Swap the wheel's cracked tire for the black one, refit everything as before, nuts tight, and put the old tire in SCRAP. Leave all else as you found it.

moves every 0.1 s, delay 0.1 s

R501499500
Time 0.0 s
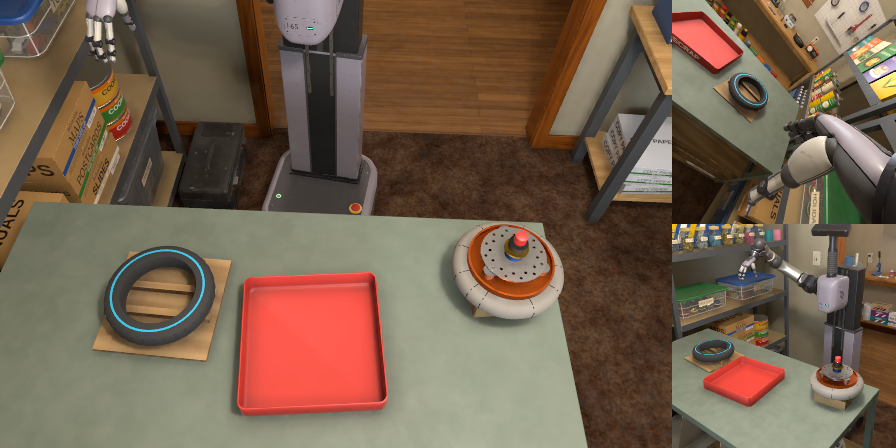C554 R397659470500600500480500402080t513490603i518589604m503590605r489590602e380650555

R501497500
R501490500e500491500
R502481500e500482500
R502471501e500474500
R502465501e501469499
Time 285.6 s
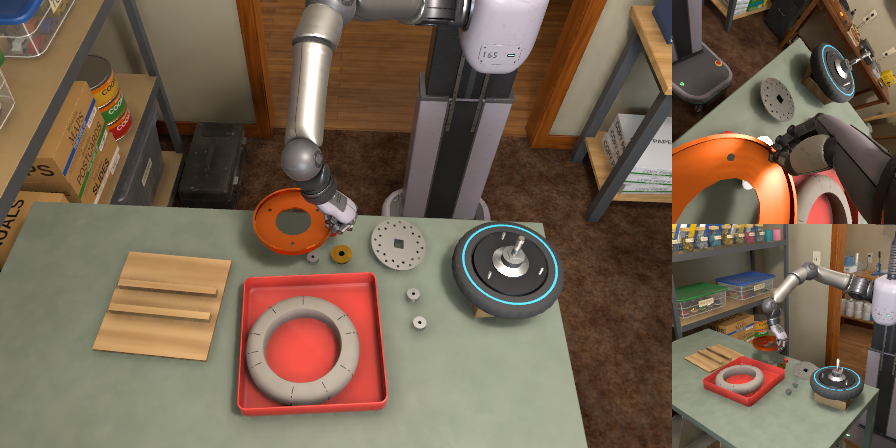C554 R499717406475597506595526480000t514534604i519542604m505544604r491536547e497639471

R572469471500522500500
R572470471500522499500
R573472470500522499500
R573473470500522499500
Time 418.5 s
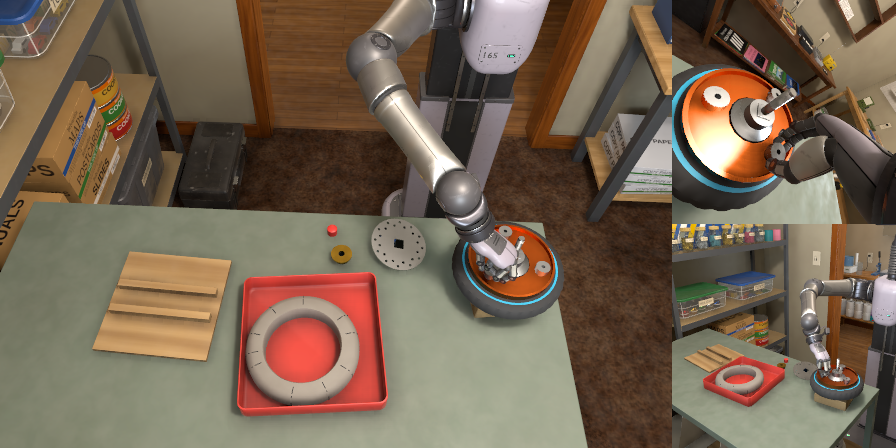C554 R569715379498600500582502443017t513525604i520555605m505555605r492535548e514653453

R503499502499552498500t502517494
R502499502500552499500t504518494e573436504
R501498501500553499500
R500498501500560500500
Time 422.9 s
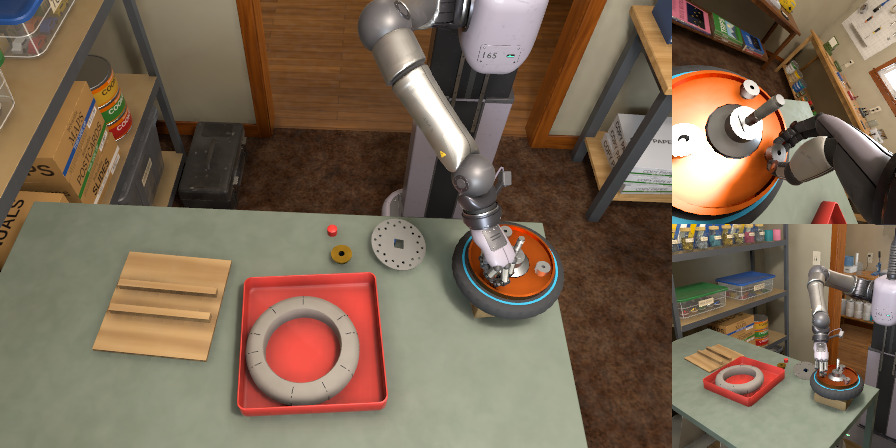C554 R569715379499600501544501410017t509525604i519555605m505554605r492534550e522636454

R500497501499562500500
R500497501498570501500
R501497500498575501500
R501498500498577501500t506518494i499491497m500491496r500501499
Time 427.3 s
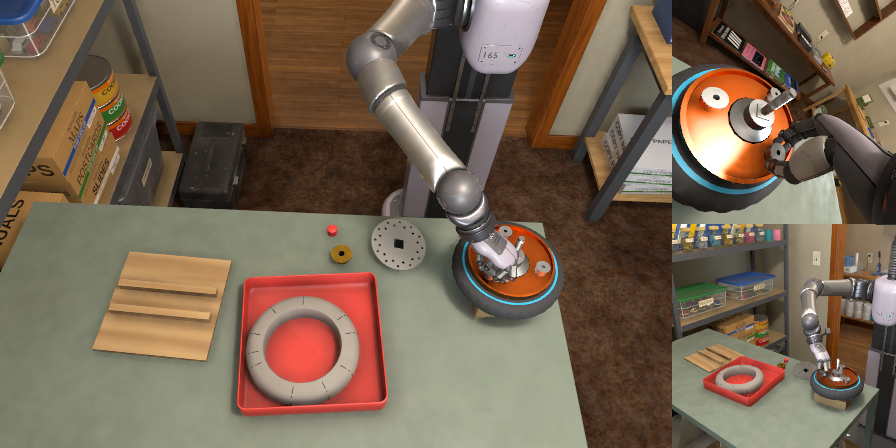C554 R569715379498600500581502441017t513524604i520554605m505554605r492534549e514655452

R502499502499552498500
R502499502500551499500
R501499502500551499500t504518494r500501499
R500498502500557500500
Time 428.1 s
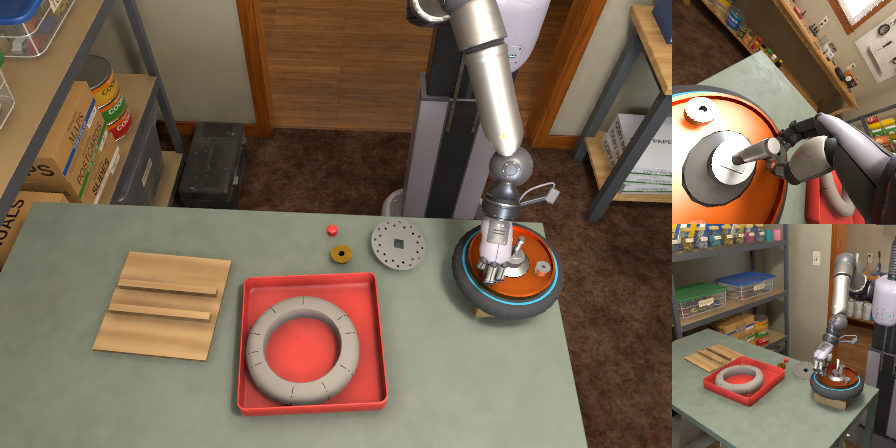C554 R569715379501600501469501405017t512525604i521554605m505555605r492536547e551624456

R501498501499572501500t503514496i498493498m500492497r500501500e533534486
R502499502500555501500t501506498i499498499m500497499r500501500
Rt500501500i500501500m500501500r500499500e505523489
R501499502500498500500t500499500i501503500m500503500r500499500
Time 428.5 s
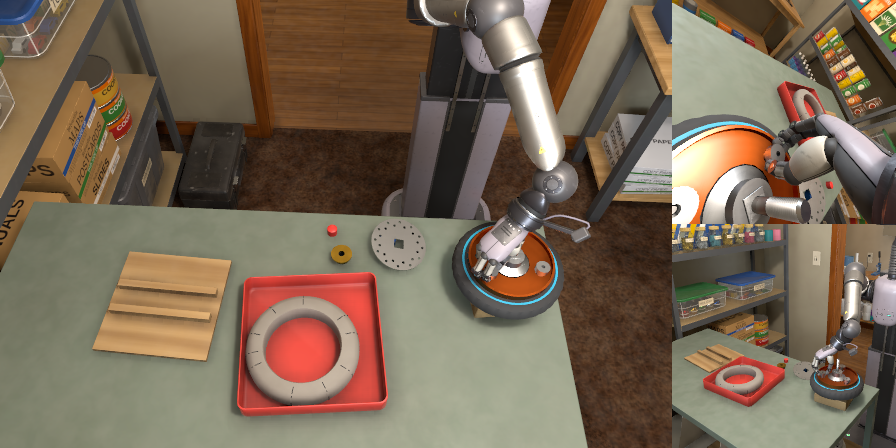C554 R569715379500600500414500449019t512523604i520554605m505555605r492536547e564632453

R500499502500467500500t501498500i501504500m500503500e476481505
R500498502500445500500t501497500m500503500
R501499502500434500500
R501499502501430499500
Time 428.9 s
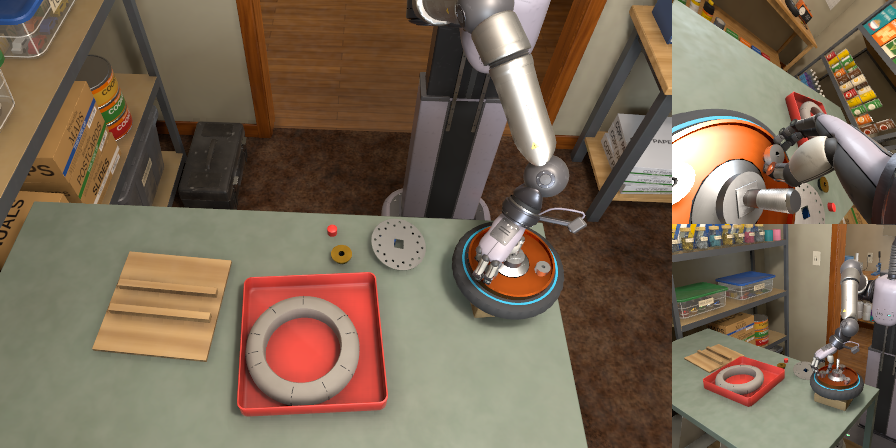C554 R569715379499600500434499425026t512520604i521558605m505558605r492535547e559629453

R501500503501430499500i499501500r500500501
R502500503501434499500r500499503
R502500502500440499500r500499504
R501499501499445499500t500505500i499496500m500494499r500499508e416542497
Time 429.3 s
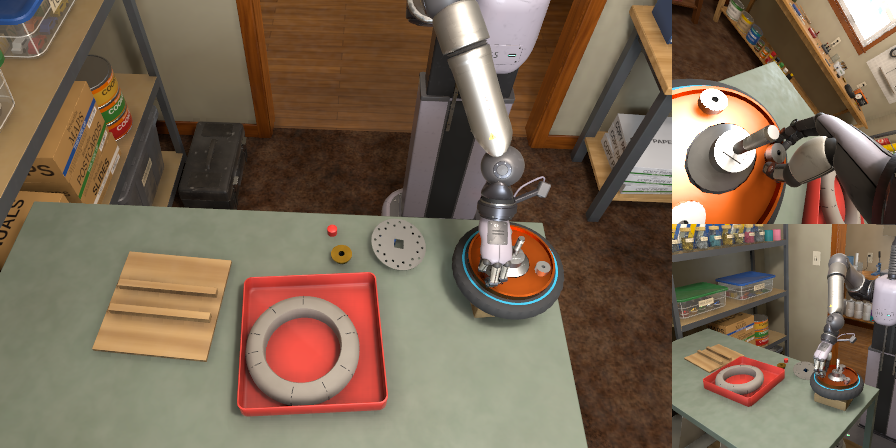C554 R570715380500600502503502400027t512519604i520559605m505559606r492535549e544625455

R499498499498448500500
R497498499498453500500i500496500m500499500
R496497500498466500500t501500500i500500501m500499500
R498497501499484500500t500508498i500498500m500496499r500500499
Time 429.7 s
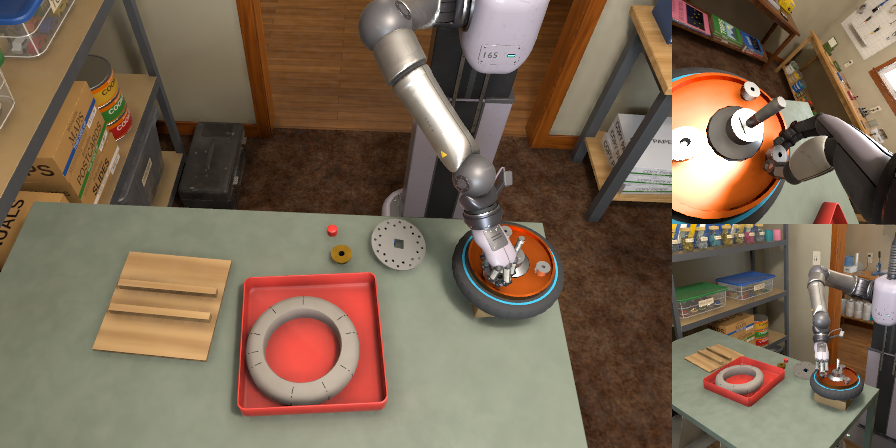C554 R570715379500600501555501416021t513522605i520555605m505557605r492534556e520639454

R502499501500509500500t501515496i499494498m500492497r500500497
R503499501500527500500t501518494i499490496m500490496e539456501
R501498501499527500500r500500498
R500498501499518500500t502519494i499492498m499490497r500500498
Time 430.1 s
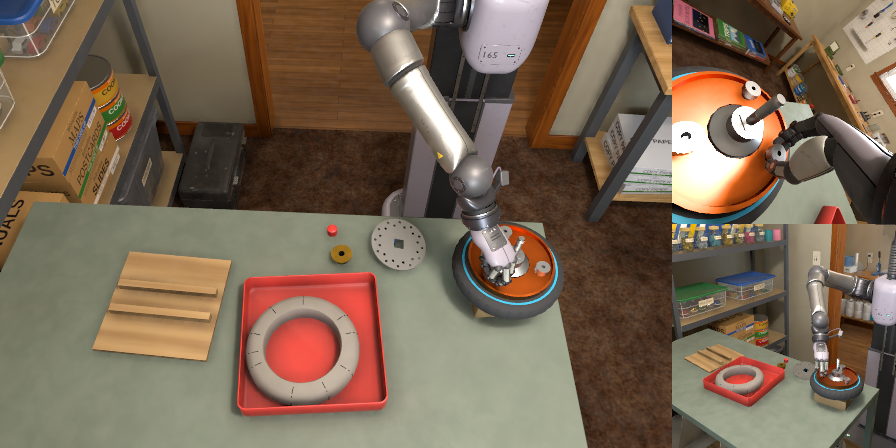C554 R570715379500600501549501413017t511524604i520554604m506555605r492534553e519640454

Rt504519494r500500498
Rr500500498
Rt505518494m500490496r500500498
hold
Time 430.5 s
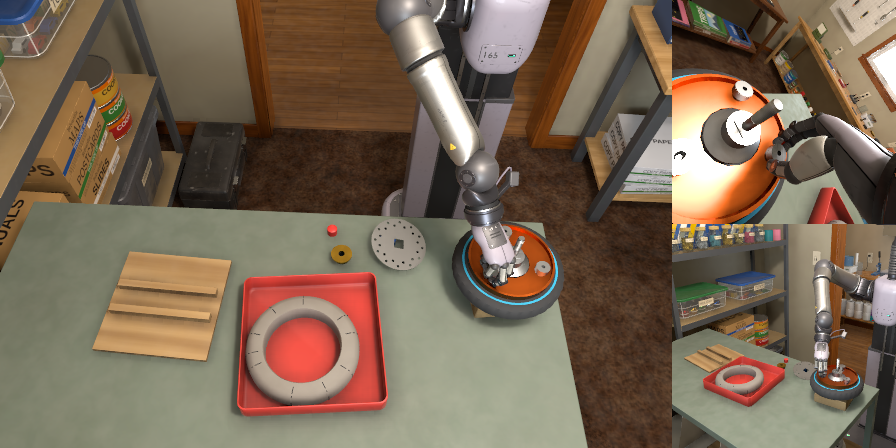C554 R570715379500600500539500408017t511525604i520554605m505555605r492534551e526632455

R500499501500503501500t505522492i498489496m500488495r500500498
R501499501500514500500t505526489i497487495m499486494r500501498
R501499501500526500500t505527489
R501499501500535500500
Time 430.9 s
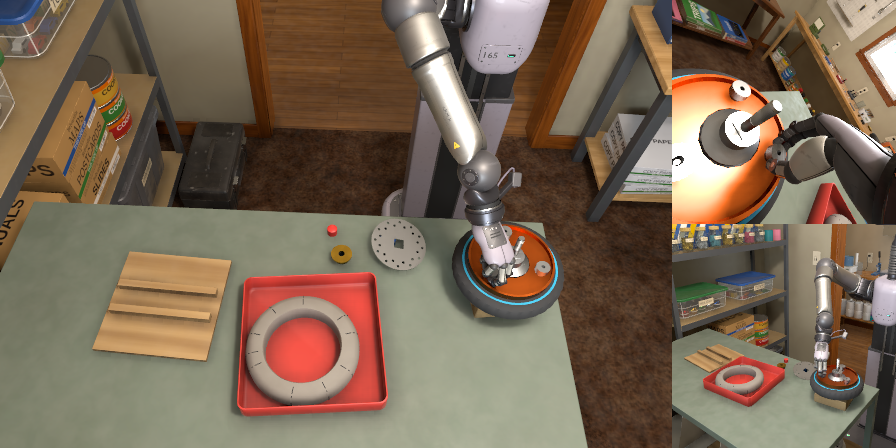C554 R570715379500600500533500405016t512525604i520554605m505555605r492535548e529630455

R500498500500537501500r499501499
R499498500499528501500
Rt507525490i499488496m500487494
R499498501499507500500t507524490i499489496r500501499
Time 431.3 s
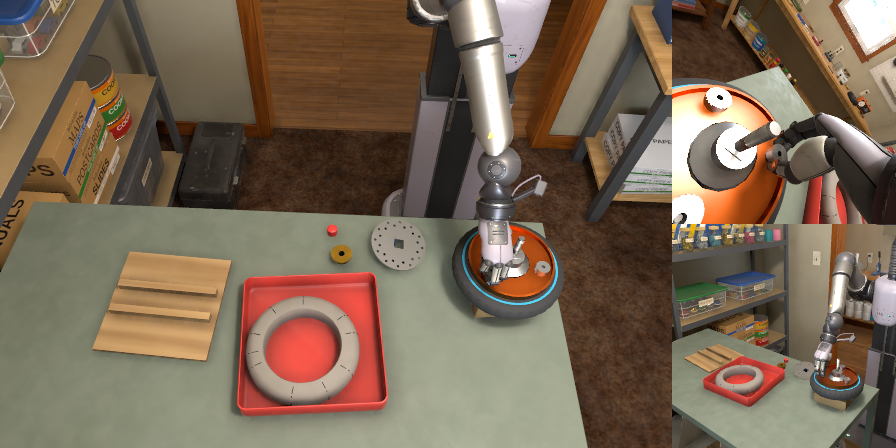C554 R570715379500600500498500400016t510525604i519554605m504555605r491536547e550623457

Rt507523491m500488495
Rt507522492i498490497
Rt507521492m500489495
R500498501500503500500
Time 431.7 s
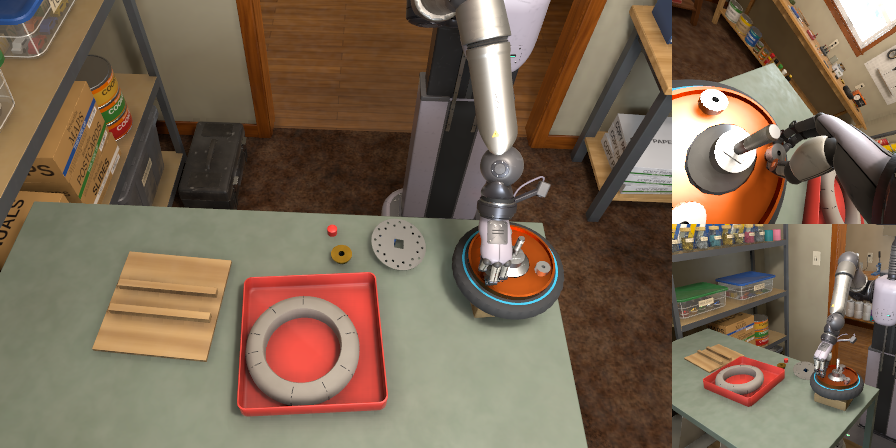C554 R570715379500600500495500400016t511525604i520554605m504555605r491537547e554622457

R500498501500514500500t507520493i498490497m500490496
R500498501500526500500t506519493
R500499501500536500500e531506502
R501499501500537500500t506518494i497491497m500491496e522508499
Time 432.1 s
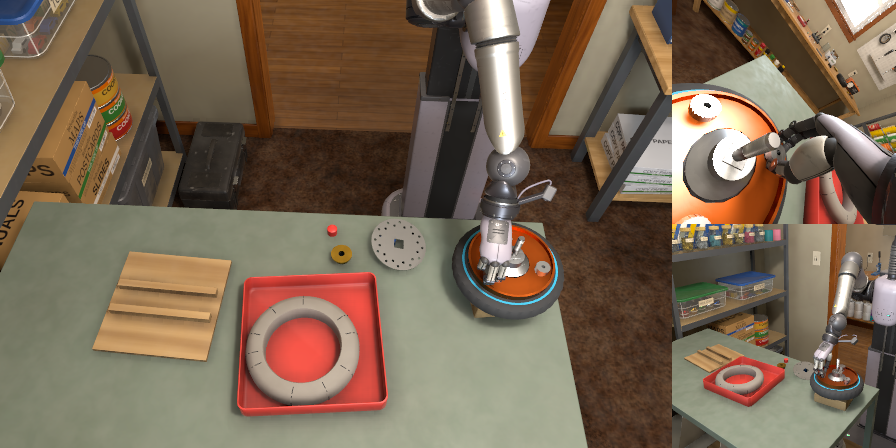C554 R570715379500600500479500402016t511525604i521554605m505555605r491537547e558622458

R500499501500528500500t507518494
hold
Rt509518494m500490496
Rt510519493
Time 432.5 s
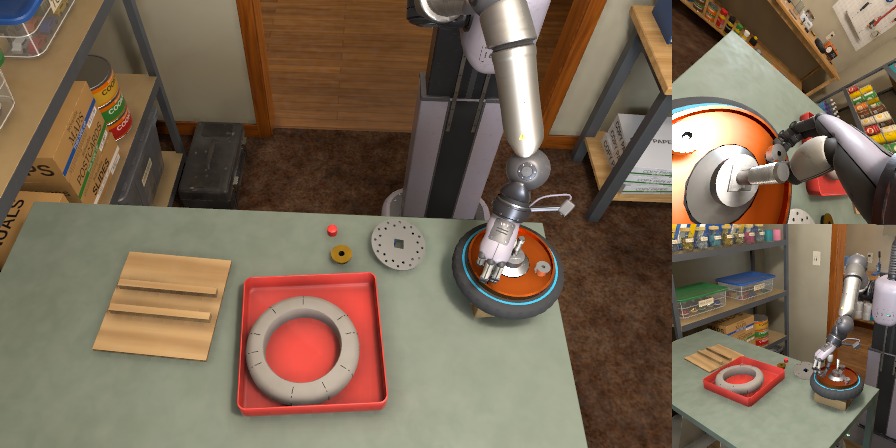C554 R570715379500600500453500412017t509525604i520553605m505555605r491537547e563625457

Rt510520493i498491497m500489496
Rt510521492i498490496
Rt508515495i499493498m499492497
R500498502t502504499i500498499m499497499
Rt500499500i500501500m500501500
Rt500498500i499503500m500502500
R500498501t501497500i499503500m500503500
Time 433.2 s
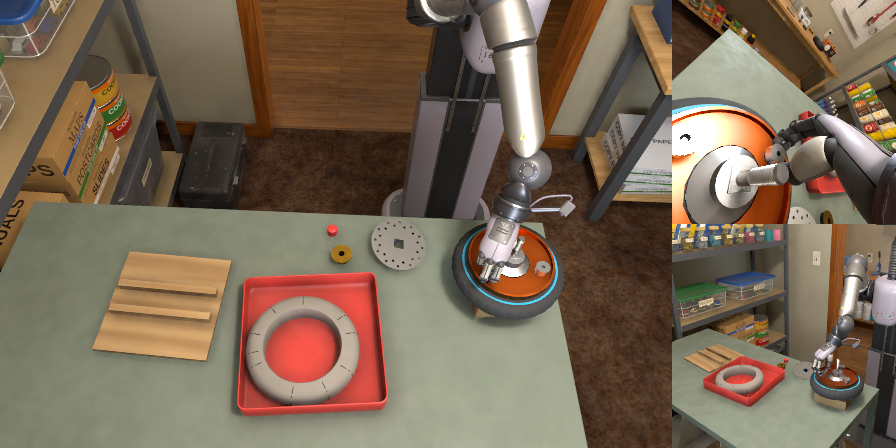C554 R570715379500600500451500413020t509523604i521555605m505557606r491537547e564625457

Rt501497500i499503500m500504500
Rt500497500i500502500m500502500
Rt501498500r500499502
Rt502499500r500498505
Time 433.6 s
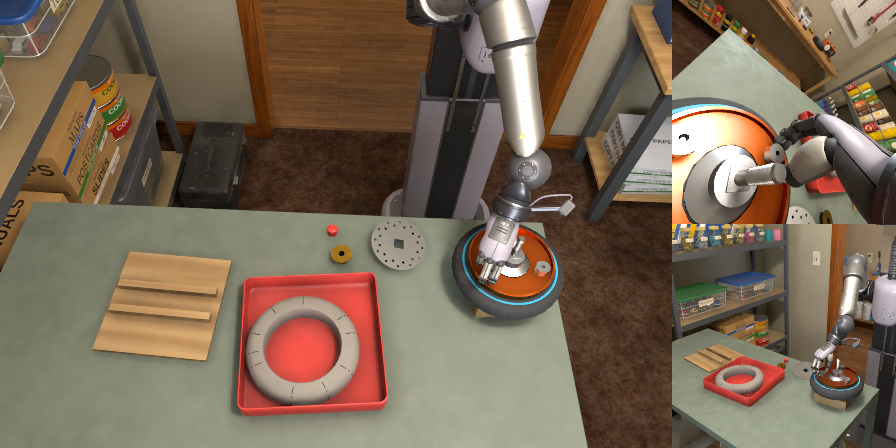C554 R570715379500600500451500413026t509520604i520558605m505560606r491537547e563625457

R500499501i500501500r500498505
R500495501t502499500r500498505
R500484501r500499504
R501473501t501504500i500496500m500494499r500500504
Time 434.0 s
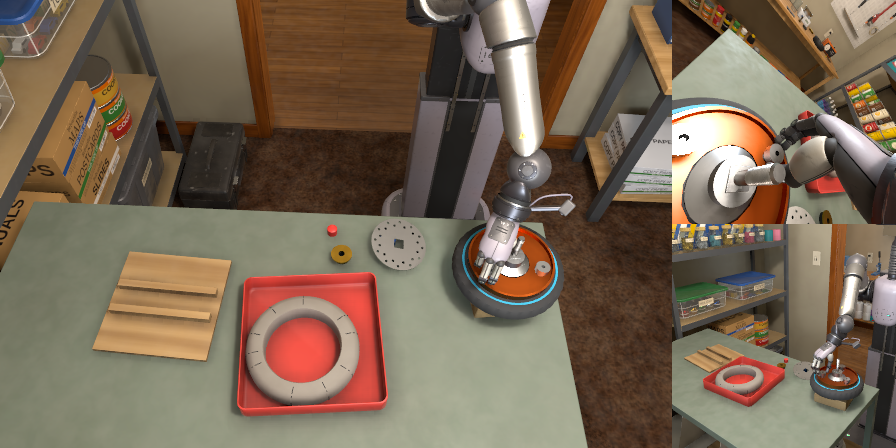C554 R569714379500600500451500413028t512519604i520559605m505560606r491534553e563624457

R501465501
R501464502i500496500m500495500
R501470501t500503500i500496500m500497500
R500478501t500503500e491491505
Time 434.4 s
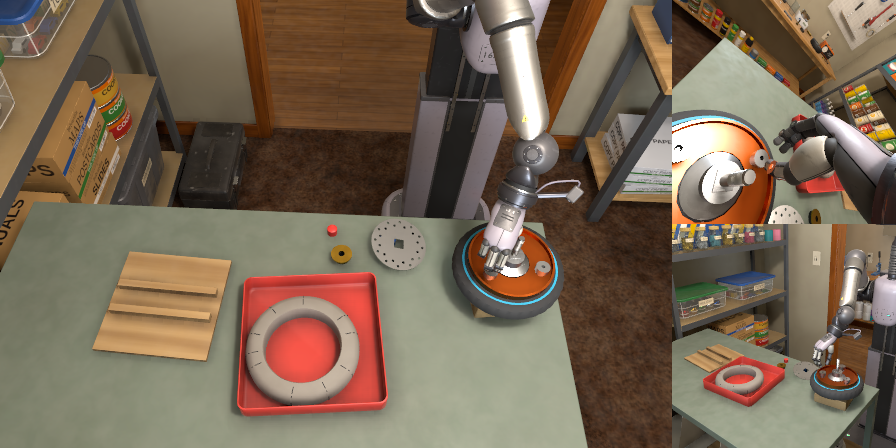C554 R569704379500600500451500413019t512523604i520555605m505554605r491534556e561620460

Ri500499500r500500499e493496503
Rt501513496i499494498m500493497r500500498
Rt500503499i500498499m500498499r501500500
R501498501t501512496i499493498m499494498r500500499
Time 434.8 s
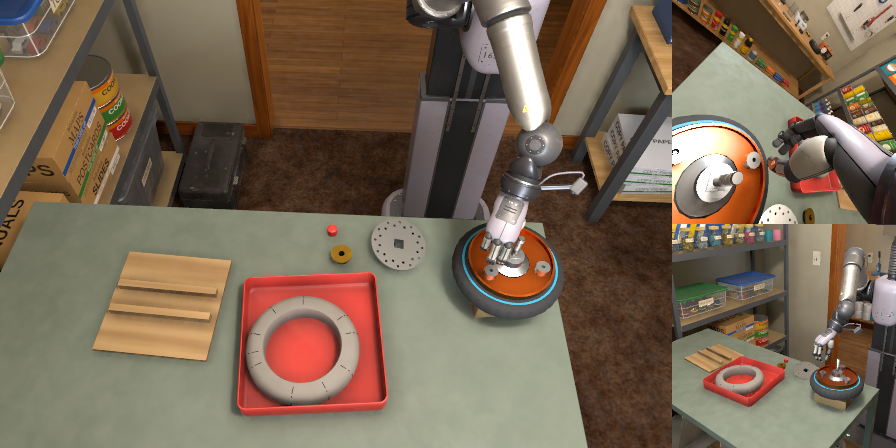C554 R569700379500600500452500413006t513531603i519550604m505549604r491534555e558618462

Rt500493502i500504501m500503502r500500501
Rt500503500i500499500m500499500r500500499
Rt499492503i501504502m500505502r500500501
R499500501m500503501
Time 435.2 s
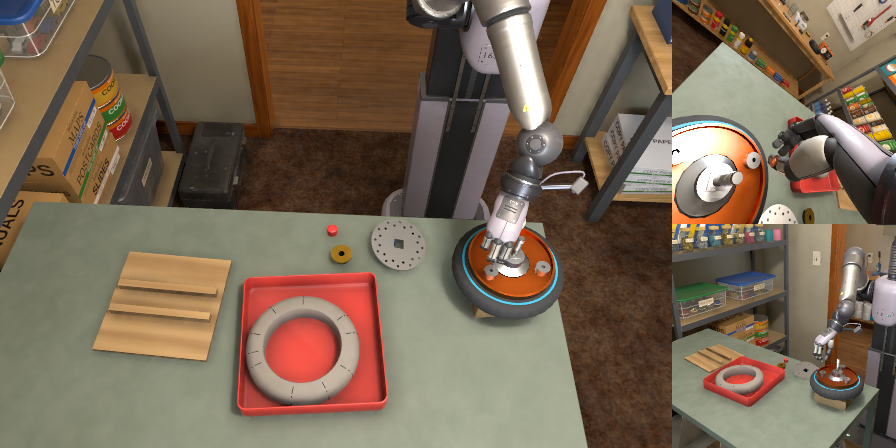C554 R570700379500600500452500413006t513531603i519550604m505549604r492534555e558618462

R496500502502500501500
R492501504503499501500i500501500
R487502506506498501500e490499499
R482503508508497501500e486498499
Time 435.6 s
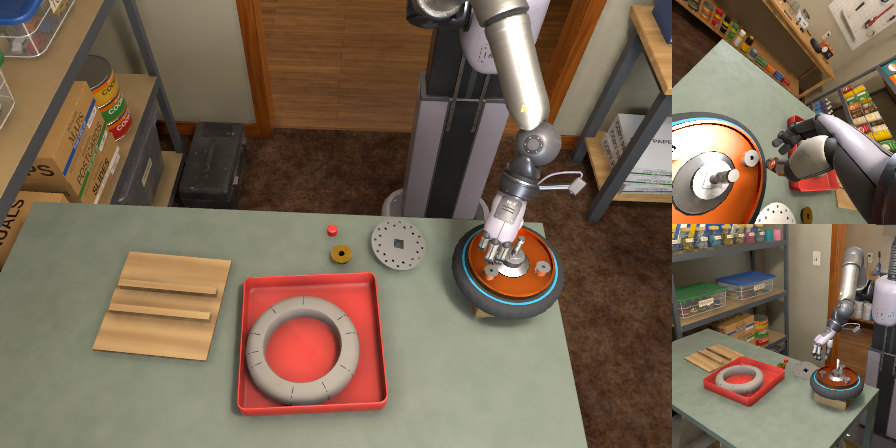C554 R568700380500600502452502412014t512526605i520552606m505552605r492534556e557618461

R477503510510496501500e483499498
R473505513513495500500e478499498
R469506516515493499500e474500499
R466507519517491498500e470500499
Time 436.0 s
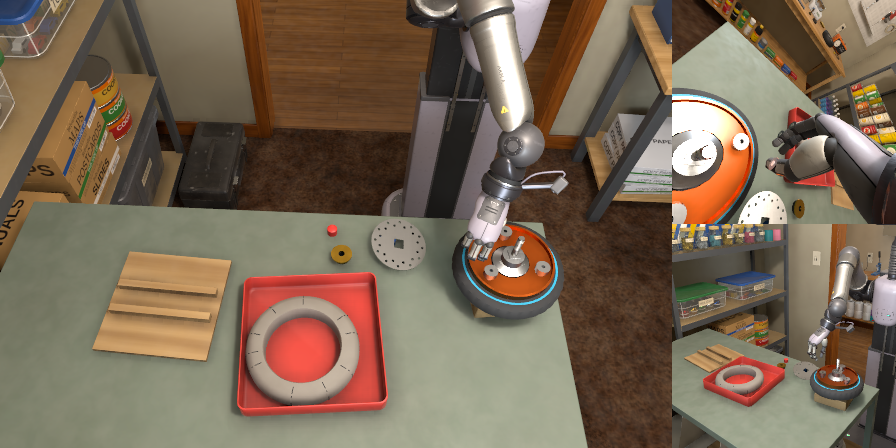C554 R561702383499599513456511411014t512526605i520553605m505552605r492534556e553617461

R464509522518489496500e467501500
R464510526519487494500e464502501
R464511529519485491500e461504503
R465511532519482489500e459505504
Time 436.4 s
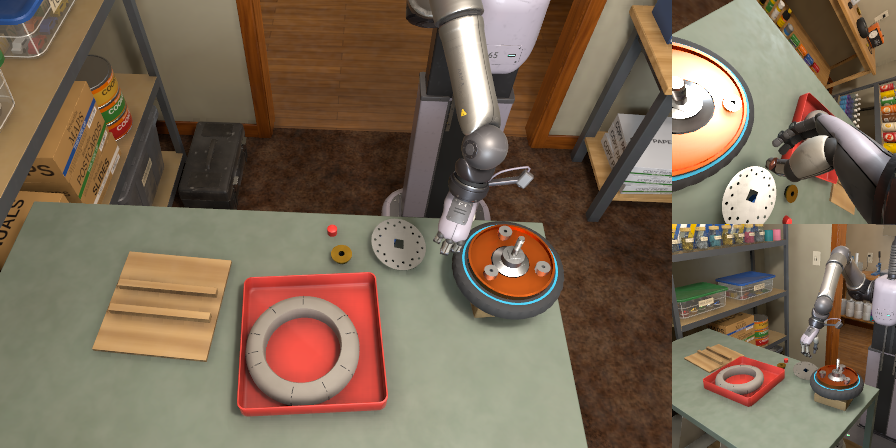C554 R549705391500595533467531411014t512526605i520553605m505552605r492534556e543618461

R467511533518480485500e457507506
R470511535516477482500e455509507
R473511536513475478500e454511509
R476510536510474474500e454514511
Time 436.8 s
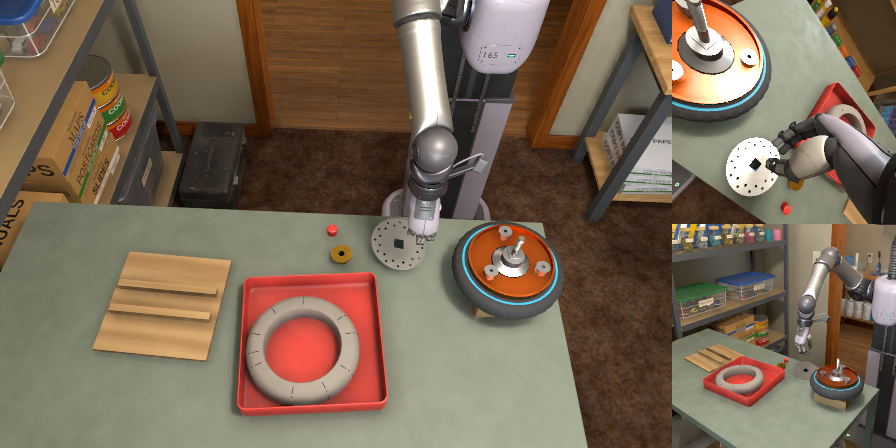C554 R539708401505586551493551414014t512526605i520553605m505552605r492534556e529619462

R478510536505473471500e454516513
R481509534500473469500e454518515
R484508532494473467500e455520518
R486507529489475466500e456522519
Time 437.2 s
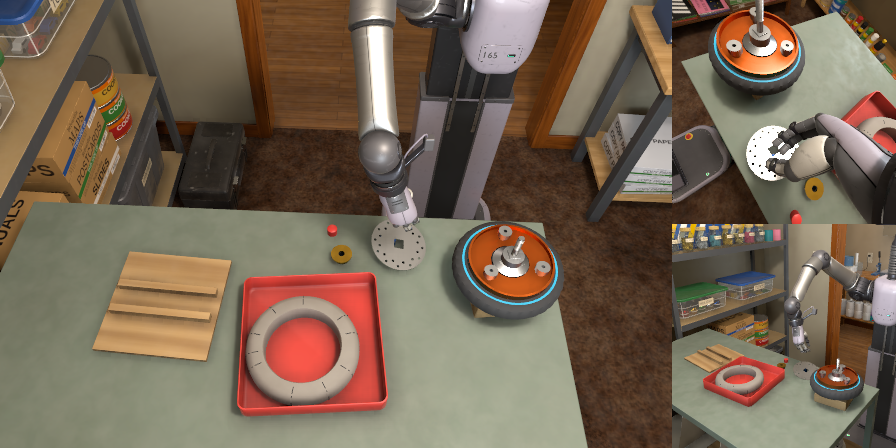C554 R532711413515579559534552421014t512526605i520553605m505552605r492534556e515624466

R488505526483477465500e459524521
R488504523478480466500e461524523
R489504519473483467500e463526525
R490503516469487469500e466527525
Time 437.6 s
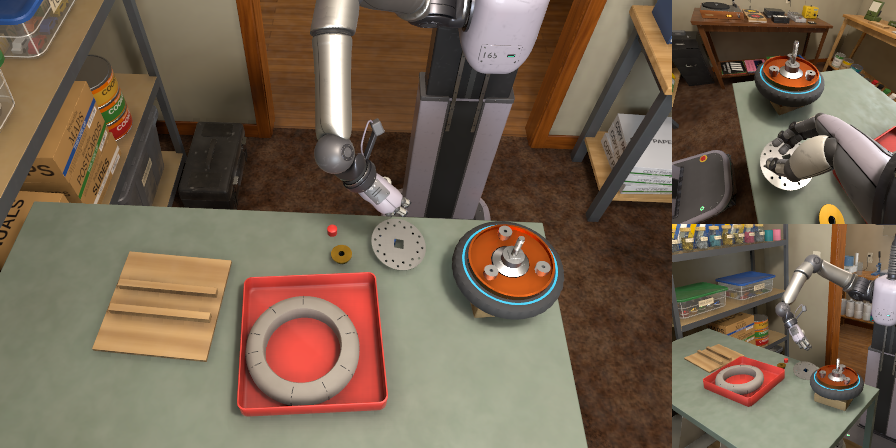C554 R528713420532580551567519428014t512526605i520553605m505552605r492534556e501631473

R490503513465491472500e469527525
R489502510463495475500e472527526
R488501507463499478500e475527525
R488501506463502481500e478527524
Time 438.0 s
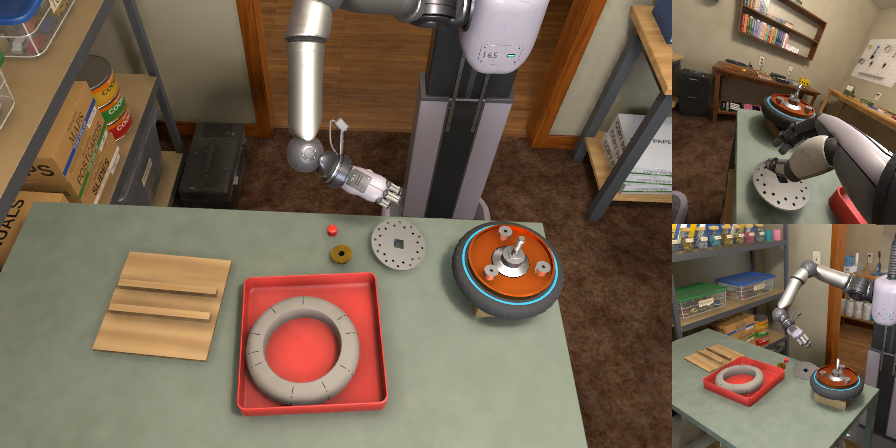C554 R525714423554581525572471437014t512526605i520553605m505552605r492534556e491639481

R488500504465505484500e481525524
R487500503466507487500e484524522
R487500502469509490500e487521520
R487500501472510493500e489519519
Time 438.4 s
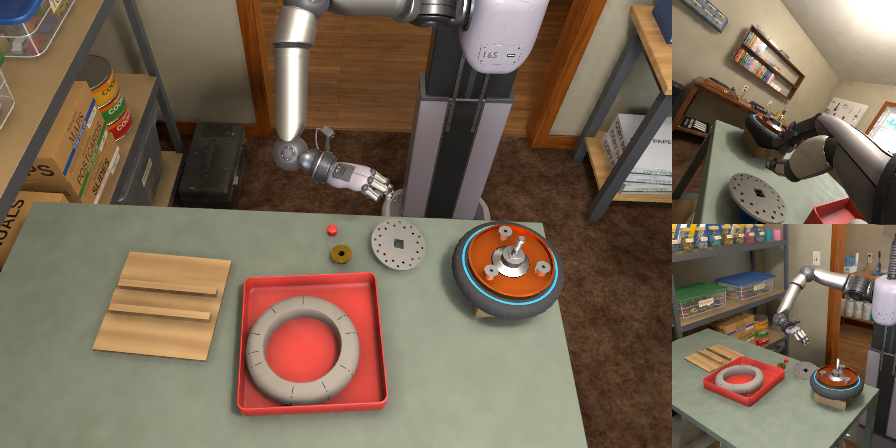C554 R521714423568573492561437451014t512526605i520553605m505552605r491534556e484647488

R488500501475510494500e491517517
R489500500479510496500e493515514
R491500501483509497500e495511511
R492500501487507498500
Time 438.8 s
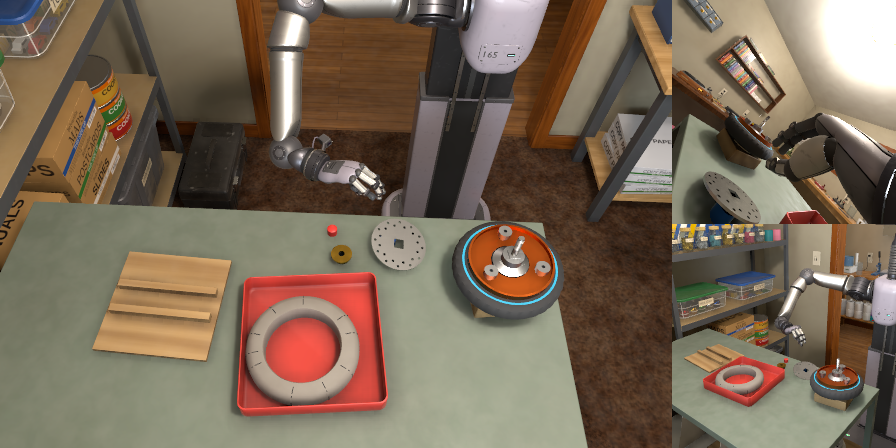C554 R517714423571562466551422464014t512526605i520553605m505552605r492534556e481652494

R495500500491505499500
R497500500
hold
hold
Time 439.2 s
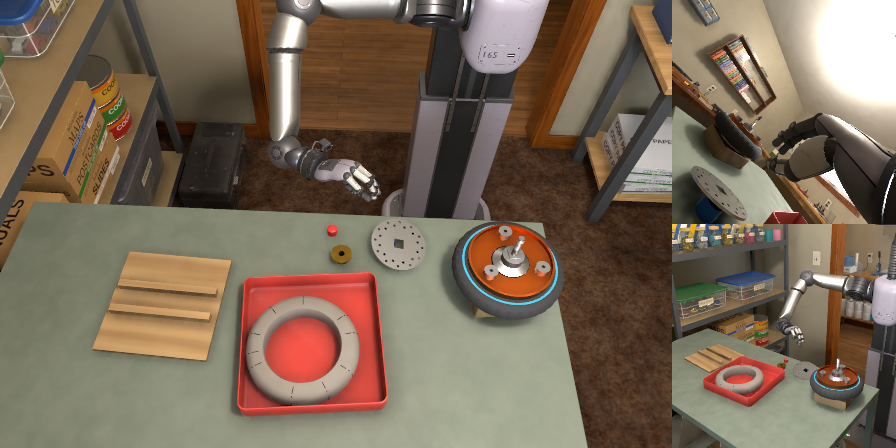C554 R515714422569557456548418469014t512526605i520553605m505552605r492534556e480655496

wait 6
R502513498
R502527496
R502541495500499500500
R502546494500498500500
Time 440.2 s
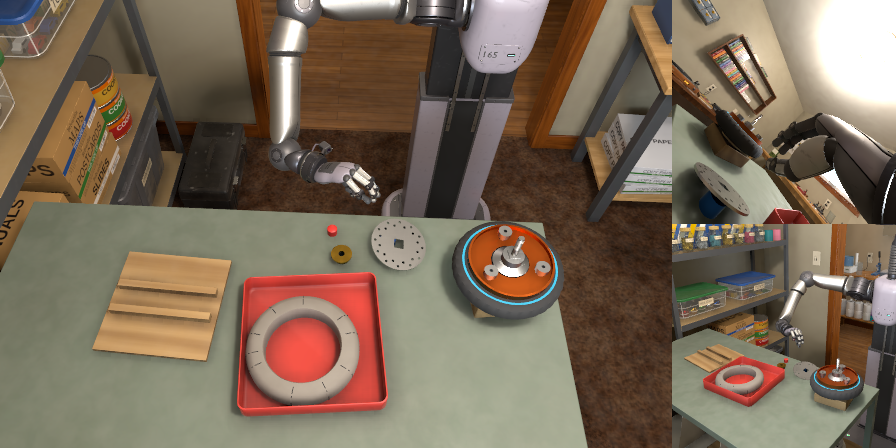C554 R515717422569557456548418469014t512526605i520553605m505552605r492534556e481657494

R504546494
R506541494
R509531494500499500500
R512520493
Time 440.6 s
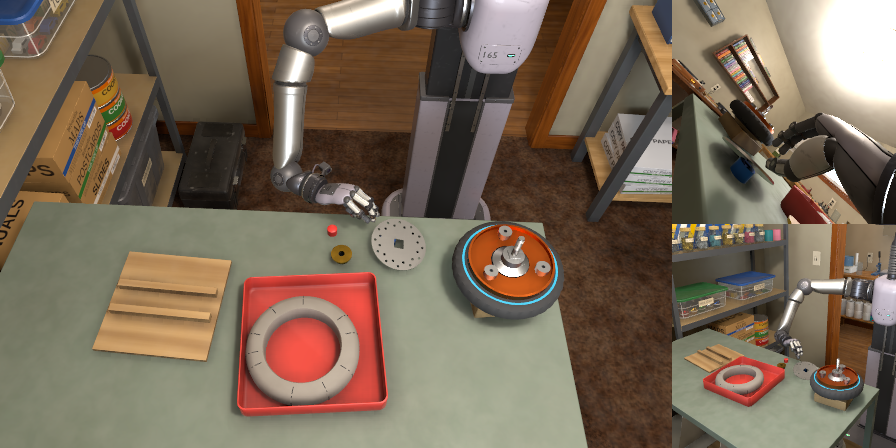C554 R516731420570557458549418470014t512526605i520553605m505552605r492534556e484665483

R514511493
R514506493
R511503495
hold
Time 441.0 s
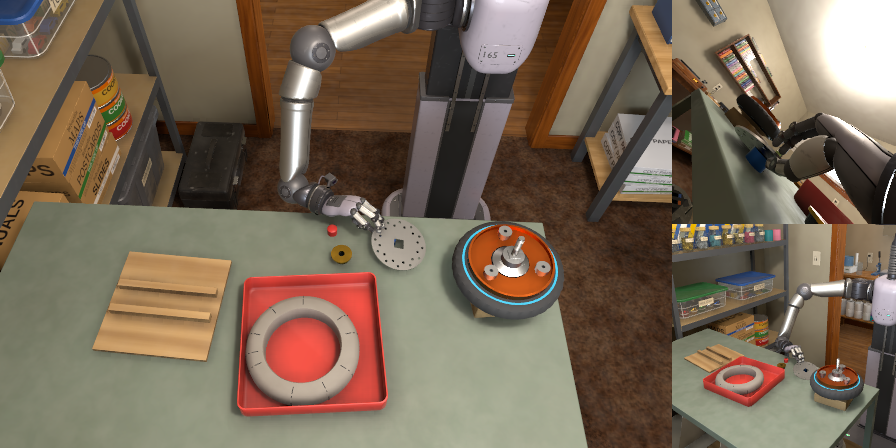C554 R520737418571557458549418470014t512526605i520553605m505552605r492534556e487669478

hold
Rt500505500i500495500m500496500
Rt500506500m500495500
Rt500506500i500494500m500495500
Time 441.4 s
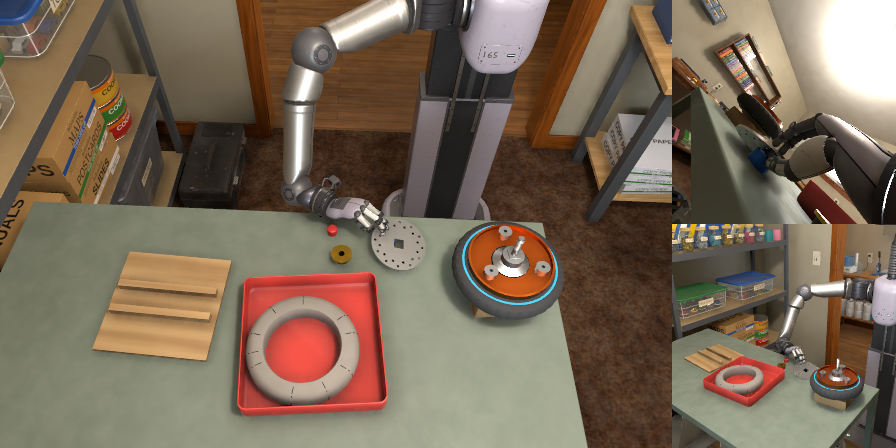C554 R521737417570557458549418470012t512527605i520552606m505552605r492534556e488669477

Rt500506500i500494500m500495500
Rt500506500i500494500m500495500
Rt500502500m500497500
Rt501510496i498495497m500496497r500500499
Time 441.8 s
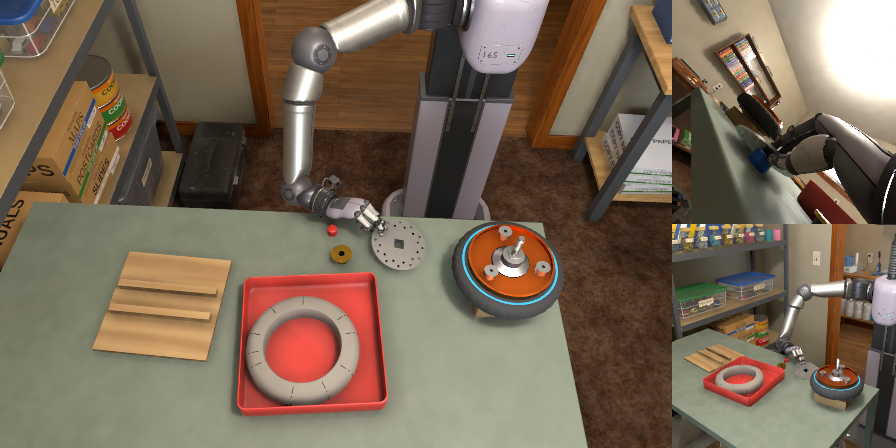C554 R521737417570557458549418470002t512532606i521546606m505546606r492534556e488669477

Rt502518492i497492496m499493495r500500497
Rt503524489i497490495m499491494
Rt503522490
Ri498489495r500500498
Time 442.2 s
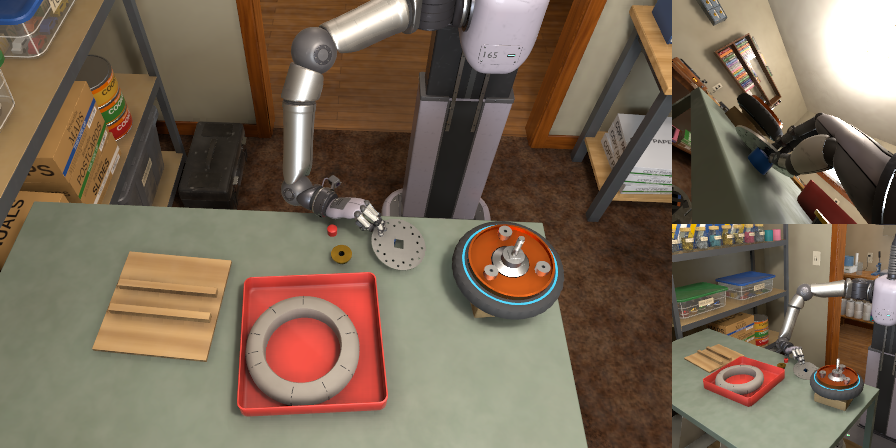C554 R521737417570557458549418470000t512533604i520545605m505545605r492534553e488669477

Rr500500498
Rr500500498
hold
Rr500500498
R501498500
R505493498499500499500
R509486495497500496500r500501498
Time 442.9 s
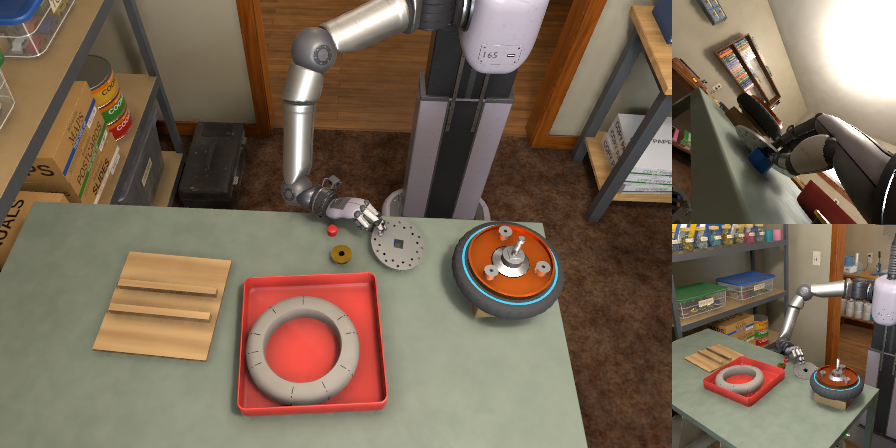C554 R521737417571557458549418470000t512533604i521544605m505545605r492534549e488669477

R512480493495500493500
R514477492494500491500
R514478492493500489500
R514478492492500488500r500501499
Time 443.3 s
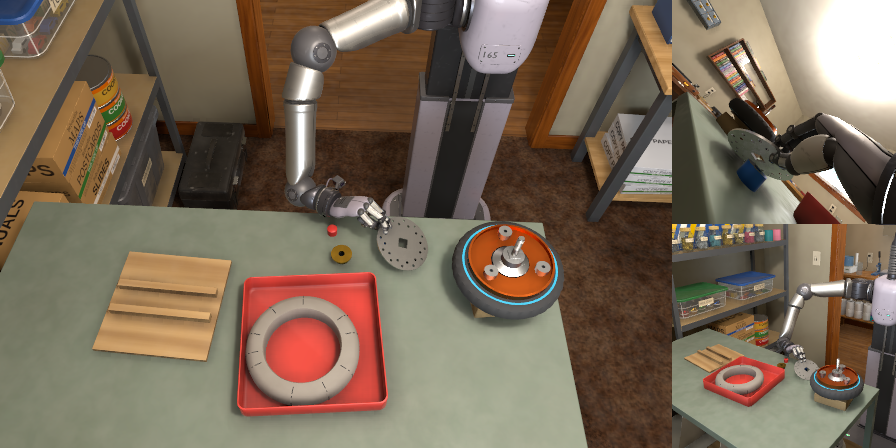C554 R524732415574551456544414474000t512534604i521544605m505545604r492535548e488669477

R513476493492500488500e504501494
R511472494494500490500
R508467497496500493500m500489494
R505463499
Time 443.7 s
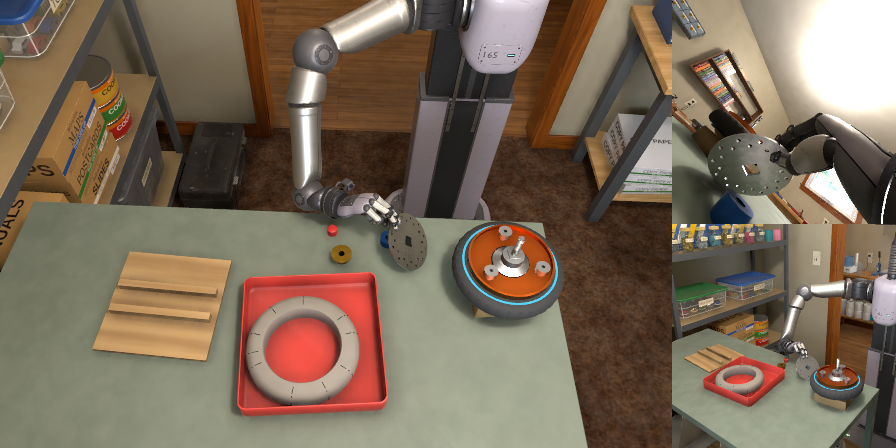C554 R528725412579538452533408481000t511535604i521544605m505547606r491536547e488669476

R503470501t504518492m499488493
R502481501499500499500
R501492501
hold
